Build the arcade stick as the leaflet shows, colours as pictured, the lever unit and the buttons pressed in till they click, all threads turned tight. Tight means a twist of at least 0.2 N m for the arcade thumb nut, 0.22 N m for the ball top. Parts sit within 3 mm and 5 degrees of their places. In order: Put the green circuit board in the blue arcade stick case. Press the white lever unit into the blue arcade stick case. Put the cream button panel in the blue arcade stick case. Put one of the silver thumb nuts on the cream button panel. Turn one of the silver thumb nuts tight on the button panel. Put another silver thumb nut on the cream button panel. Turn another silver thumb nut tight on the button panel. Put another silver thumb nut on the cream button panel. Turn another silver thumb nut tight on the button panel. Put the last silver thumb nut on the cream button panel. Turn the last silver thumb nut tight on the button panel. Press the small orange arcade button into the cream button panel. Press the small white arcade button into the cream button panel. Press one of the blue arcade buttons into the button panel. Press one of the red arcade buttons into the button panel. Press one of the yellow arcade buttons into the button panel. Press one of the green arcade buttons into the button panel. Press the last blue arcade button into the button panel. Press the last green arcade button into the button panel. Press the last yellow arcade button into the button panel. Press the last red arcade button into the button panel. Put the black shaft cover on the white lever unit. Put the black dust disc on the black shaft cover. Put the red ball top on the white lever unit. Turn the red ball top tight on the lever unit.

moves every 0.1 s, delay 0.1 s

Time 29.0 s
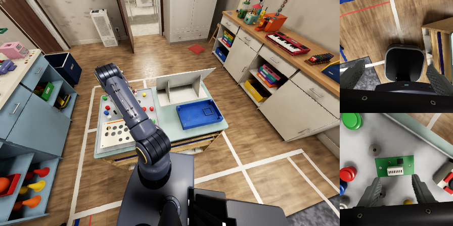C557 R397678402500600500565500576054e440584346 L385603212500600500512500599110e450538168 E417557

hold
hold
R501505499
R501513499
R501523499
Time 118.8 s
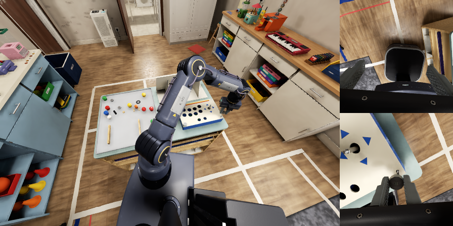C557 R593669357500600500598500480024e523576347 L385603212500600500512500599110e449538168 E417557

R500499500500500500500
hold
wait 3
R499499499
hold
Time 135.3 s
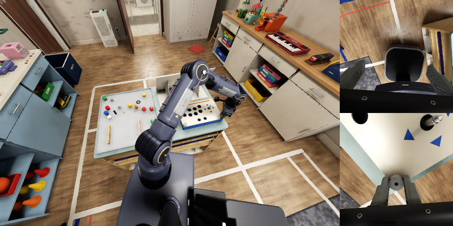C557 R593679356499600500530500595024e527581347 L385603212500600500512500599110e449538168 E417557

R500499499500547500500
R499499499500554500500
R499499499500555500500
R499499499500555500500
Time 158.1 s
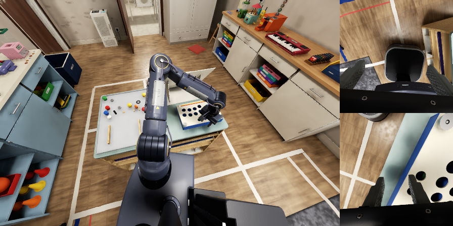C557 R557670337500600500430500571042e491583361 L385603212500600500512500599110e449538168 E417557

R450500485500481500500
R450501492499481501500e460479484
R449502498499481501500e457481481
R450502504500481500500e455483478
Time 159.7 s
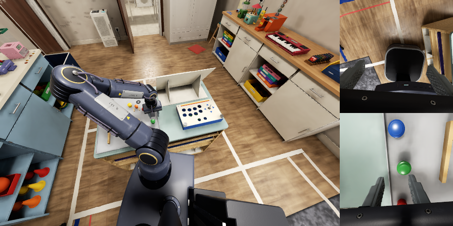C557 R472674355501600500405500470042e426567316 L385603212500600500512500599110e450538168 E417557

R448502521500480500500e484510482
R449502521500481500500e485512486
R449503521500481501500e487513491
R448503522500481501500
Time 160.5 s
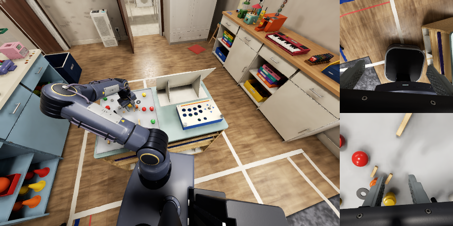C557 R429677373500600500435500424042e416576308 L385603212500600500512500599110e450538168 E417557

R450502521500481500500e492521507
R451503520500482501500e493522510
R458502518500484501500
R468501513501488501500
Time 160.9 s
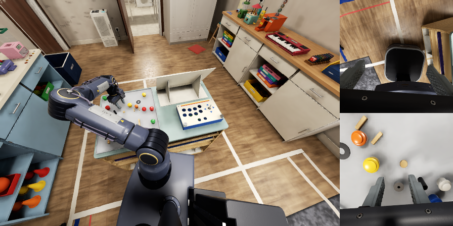C557 R408679381501600500458500409042e413585310 L385603212500600500512500599110e450538168 E417557

R481500508501493501500
R491499504500497501500
R498499501500499500500
hold
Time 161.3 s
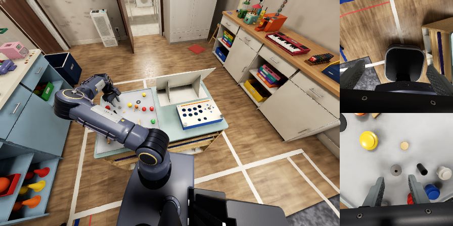C557 R401679385500600500466500406042e412589314 L385603212500600500512500599110e450538168 E417557

hold
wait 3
R502498500
hold
hold
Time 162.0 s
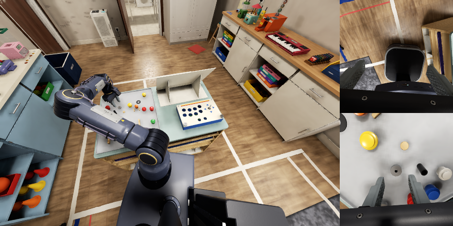C557 R401679385500600500466500406042e412589314 L385603212500600500512500599110e450538168 E417557

hold
R501506499
R501514499
R501522499
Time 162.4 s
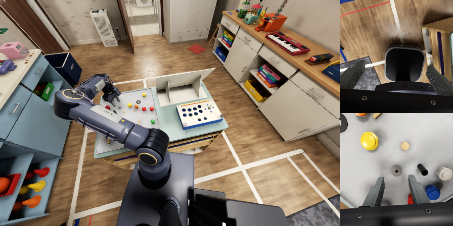C557 R401680385500600500466500406042e412589314 L385603212500600500512500599110e450538168 E417557

R501526499
R502524499
R501518499500500501460
R501509499500500501460
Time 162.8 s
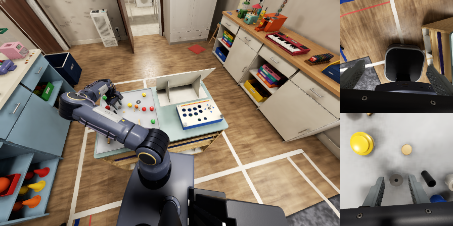C557 R402690384501600500466500406042e411594316 L385603212500600500512500599110e450538168 E417557

R501503500500500500460
hold
hold
hold
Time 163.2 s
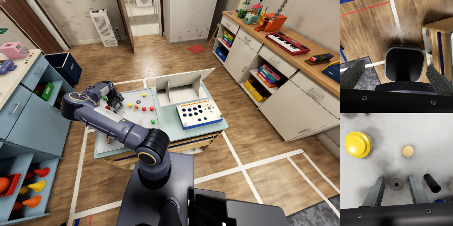C557 R402693384500600500466500406042e411596317 L385603212500600500512500599110e450538168 E417557

hold
R500499499500500501461
hold
hold
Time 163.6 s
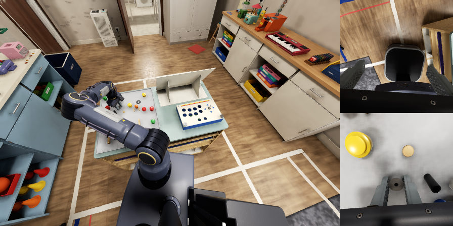C557 R401693385500600500466500406025e411596317 L385603212500600500512500599110e450538168 E417557

R501492499
R503486498501499500500
R508481494501497500500e500487490
R516480488500494499500
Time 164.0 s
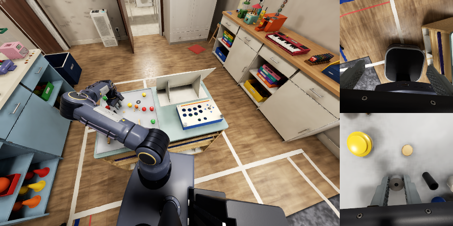C557 R402690384499600500467500406025e412594316 L385603212500600500512500599110e450538168 E417557

R526483481500489499500
R536487474500485500500
R542490470500483500500
R544490468500482499500e513468488
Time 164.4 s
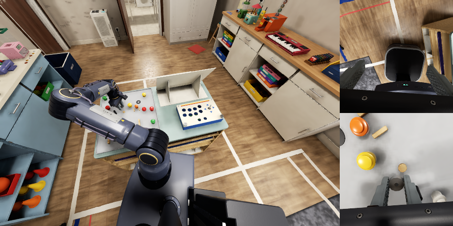C557 R412684377500600501481501402025e414583310 L385603212500600500512500599110e450538168 E417557

R546490467499481499500e515469489
R545490468499482499500
R547491471500481500500
R547491474500481500500
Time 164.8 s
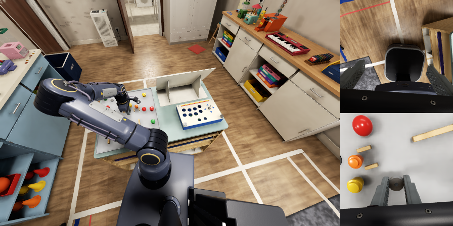C557 R430680364500600500507500400025e420569306 L385603212500600500512500599110e450538168 E417557

R547492480500482500500
R548492486500482499500
R551493493500481499500
R551494499500481499500e532485522
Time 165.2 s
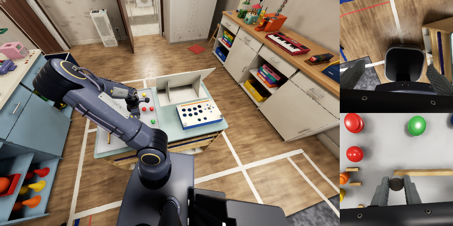C557 R449677356500600501533501406025e433556309 L385603212500600500512500599110e450538168 E417557

R552495506500481500500e533490526
R552496511500481500500e533493527
R553496515500482499500e534496527
R554496517500481499500e533499527
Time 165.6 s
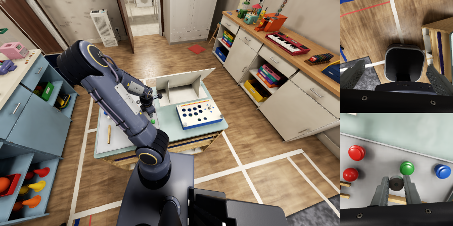C557 R470675357499600500557501418025e448551320 L385603212500600500512500599110e449538168 E417557

R553496518500481500500
R554497518500481500500
R553497517500482499500
R553496517500482499500
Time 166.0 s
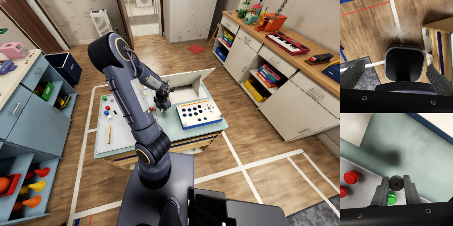C557 R492674365500600500577500437025e461552331 L385603212500600500512500599110e449538168 E417557

R553496517500482500500
R554496517500481500500
R555497517501481500500
R553497517501481500500e523519522
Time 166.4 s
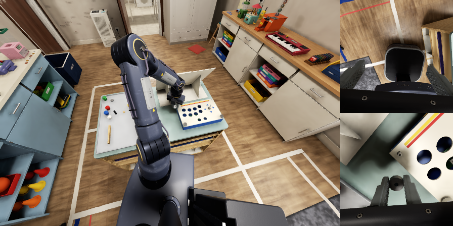C557 R514672372500600499591500459025e472556340 L385603212500600500512500599110e449538168 E417557

R553496517500482500500
R553496518500481499500
R553496517501482499500
R554496517501481500500
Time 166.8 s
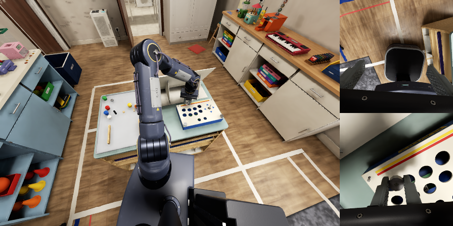C557 R536671380500600499599500485025e482564349 L385603212500600500512500599110e449538168 E417557

R553496517501482500500
R552497517501482500500
R554496517500481499500
R554496517500481499500
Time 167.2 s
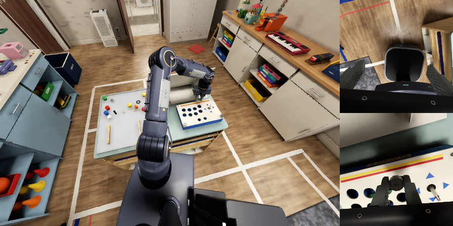C557 R558670387500600500599500512025e497574355 L385603212500600500512500599110e449538168 E417557

R549497516501483500500
R544497514501485500500
R533497511501488500500
R520498507501493500500
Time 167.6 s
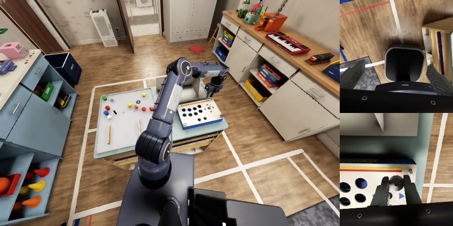C557 R578669394500600499593500537025e514586357 L385603212500600500512500599110e449538168 E417557

R510499503501497499500
hold
hold
R499498499500500500500
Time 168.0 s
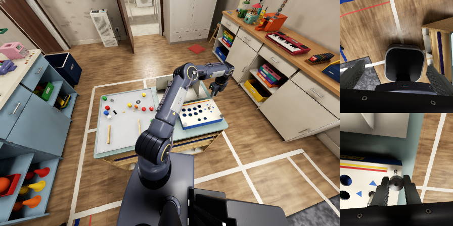C557 R584669396500600500590500543025e519590356 L385603212500600500512500599110e449538168 E417557

R499500499
R499505499
R499511499
R500514500
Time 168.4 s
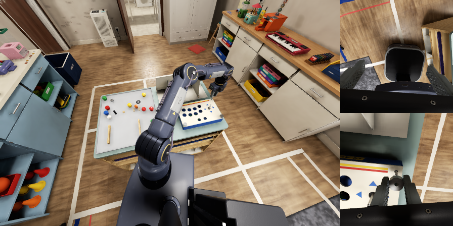C557 R584670396500600500590500543025e519590356 L385603212500600500512500599110e449538168 E417557

R500513499e501511505
R500512499
R499511499
R500510499
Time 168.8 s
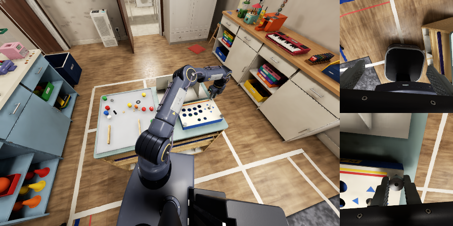C557 R584676396500600500590500543025e519594357 L385603212500600500512500599110e449538168 E417557

R500509499
hold
hold
hold
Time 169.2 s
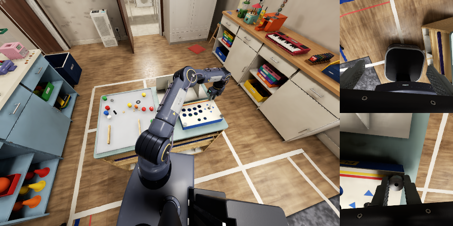C557 R584679396500600500590500543025e519596358 L385603212500600500512500599110e449538168 E417557

R500500500500507501500
R500500500500518501500
R500500500500533500500
R500500500500546500500
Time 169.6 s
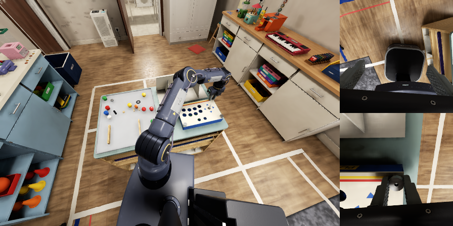C557 R584679396500600500596500527025e520596358 L385603212500600500512500599110e449538168 E417557

R499500500500554500500
R499500500500555500500
R499500500500555500500
R499500500500555500500e496507504
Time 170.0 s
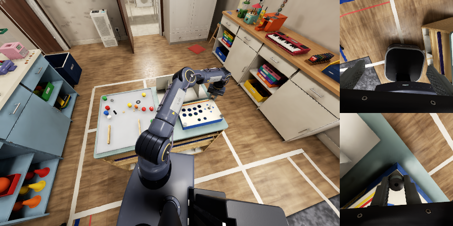C557 R584679396500600500589500454025e519598359 L385603212500600500512500599110e449538168 E417557

R499500500500554500500
R499500500501555500500
R499500500501554500500
R499500500500555500500
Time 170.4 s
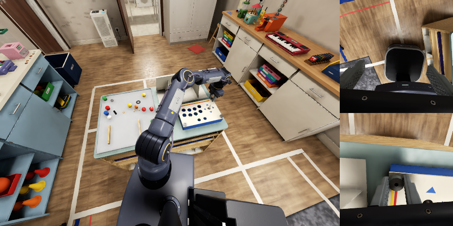C557 R584679396500600500532500405025e518600360 L385603212500600500512500599110e449538168 E417557

R499500500500556500500e497508503
R499500500501554500500
R499500501501554500500
R499500501500555500500
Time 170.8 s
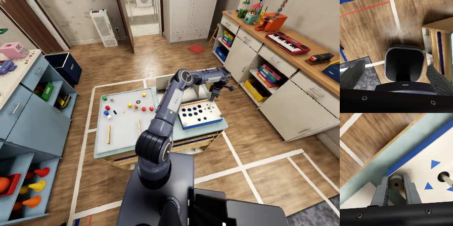C557 R584679396500600500456500410025e516602361 L385603212500600500512500599110e449538168 E417557

R499500501501555500500
R499500501501555500500e497507503
R499499501501554500500
R499499501500555500500
